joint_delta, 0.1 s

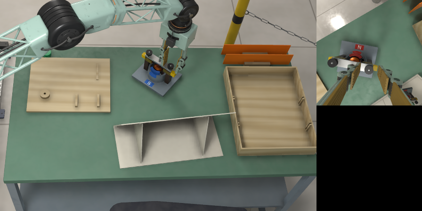R joints 3 68 40 0 72 152, 1110 -56 140, 0 0 -100, 42 -91 0, 55. Torso joints 155. Base. Camera 249 -1007 1740, 37 42 -83, 84 -53 10

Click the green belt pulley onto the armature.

R500494502500503499500 B500500500
